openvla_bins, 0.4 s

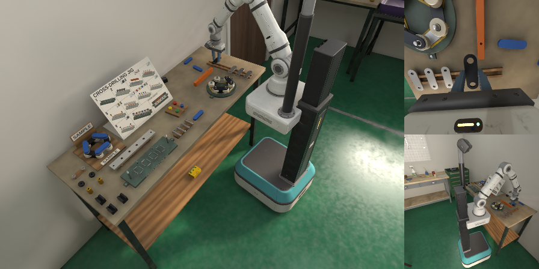R 97 -508 1828, 8 65 75, -81 -40 43, 29. Base. Camera 1136, -8 -66 -75

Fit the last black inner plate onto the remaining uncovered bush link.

118 186 83 128 131 130 46 128 128 128
